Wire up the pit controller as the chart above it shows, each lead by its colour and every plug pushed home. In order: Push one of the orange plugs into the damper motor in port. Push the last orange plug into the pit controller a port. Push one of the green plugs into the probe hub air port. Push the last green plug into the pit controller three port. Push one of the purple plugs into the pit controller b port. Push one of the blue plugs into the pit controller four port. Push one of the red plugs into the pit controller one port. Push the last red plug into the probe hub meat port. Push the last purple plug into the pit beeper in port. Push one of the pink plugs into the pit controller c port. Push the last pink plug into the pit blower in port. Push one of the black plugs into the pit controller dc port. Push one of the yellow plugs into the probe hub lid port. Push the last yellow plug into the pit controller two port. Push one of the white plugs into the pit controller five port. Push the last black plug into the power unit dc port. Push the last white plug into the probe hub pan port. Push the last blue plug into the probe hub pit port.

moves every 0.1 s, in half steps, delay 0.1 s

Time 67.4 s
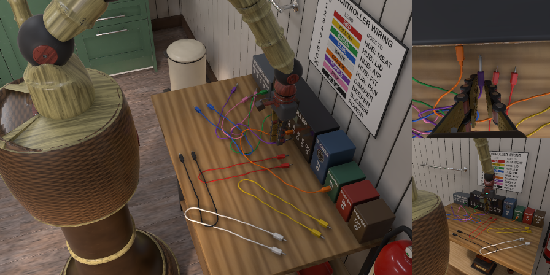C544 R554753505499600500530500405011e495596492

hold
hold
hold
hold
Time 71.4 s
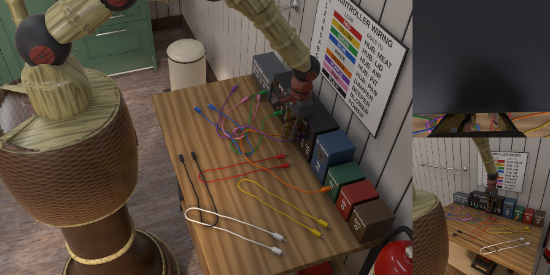C544 R565754509496600499531500405011e500607494

hold
hold
hold
hold
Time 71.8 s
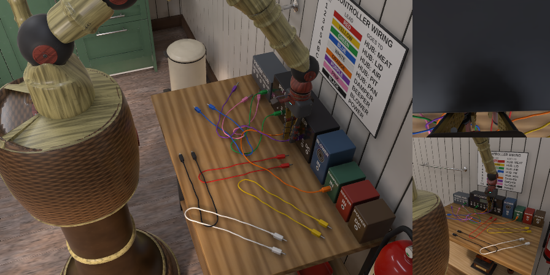C544 R565754508497600499531500405011e499605494

R497494499500500496500
R495494498
hold
hold
hold
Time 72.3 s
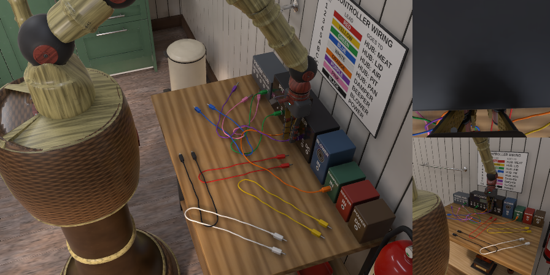C544 R564754509499600499531500405011e499604494

R494494496502500499515
R494494496502500499510
R494494496500500500500
hold
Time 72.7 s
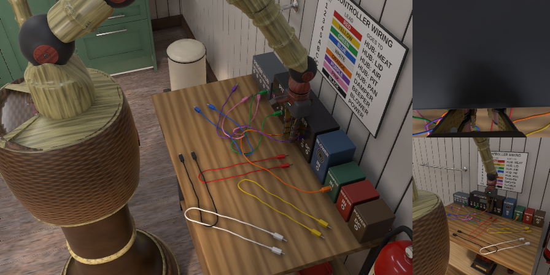C544 R564754508499600500531500405011e499603493

hold
hold
hold
hold
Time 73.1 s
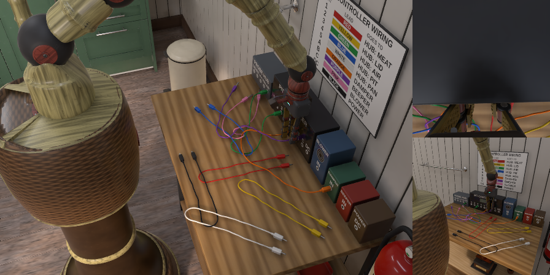C544 R564753508499600499531500405021e498603494

R496488500
R486468498
R465452510500496500506
R436450533500490500500
